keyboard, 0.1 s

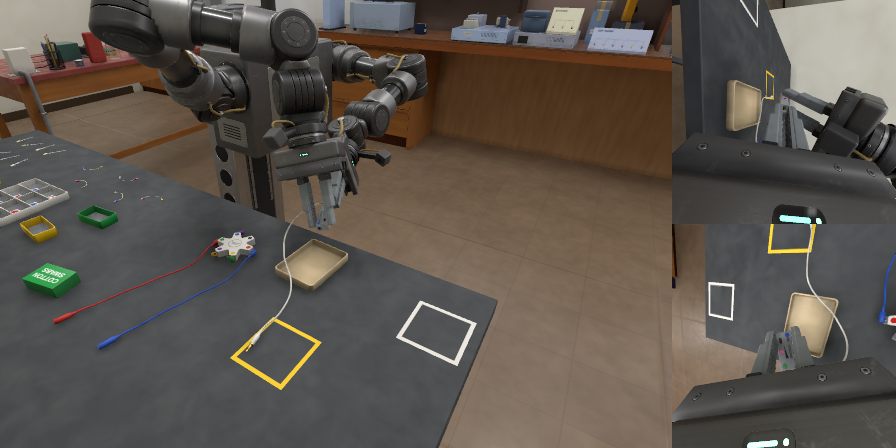R -26 341 548, 17 88 -45, -94 28 18, 21. L -6 337 610, -14 19 -97, -30 -94 -14, 7. Camera 440, 0 54 84, 100 0 0

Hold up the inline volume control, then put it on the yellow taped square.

R> x21 L> a1 s4 x7
